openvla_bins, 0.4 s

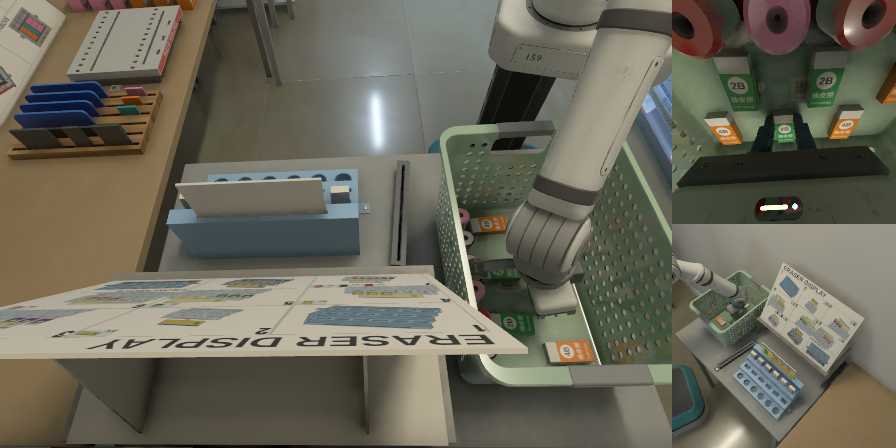R 326 110 611, 41 44 80, -5 -87 50, 26. Camera 1427, -7 -50 -86

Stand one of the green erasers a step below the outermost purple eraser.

110 94 86 119 105 132 0
